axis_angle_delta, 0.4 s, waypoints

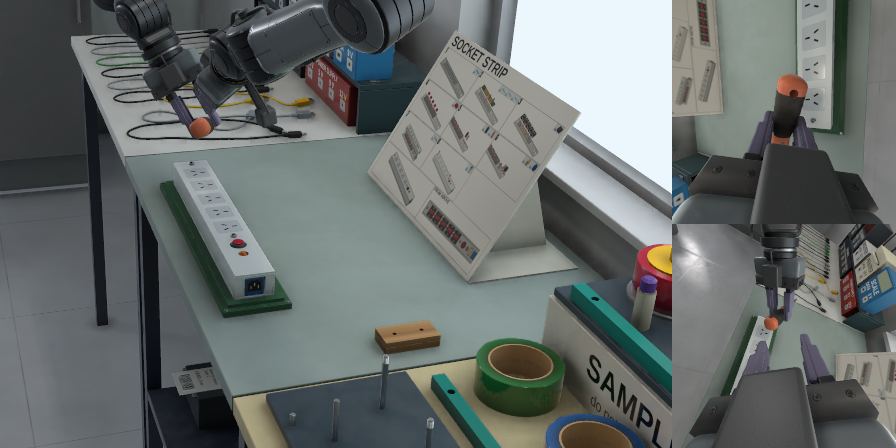R 267 -14 230, 34 73 -59, 87 0 50, 46. L 318 110 126, 26 -50 -82, -72 47 -51, 31. Base. Camera -618 -1310 786, 59 67 -44, 77 -64 5

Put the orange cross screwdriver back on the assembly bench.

right position: 0.0 0.0 0.0; rotation: -0.06 -0.91 -0.41 0.2
left position: 0.9 3.7 -3.2; rotation: 0.64 -0.06 -0.77 36.0; gripper: 2.1
base: 0.0 0.0 0.0
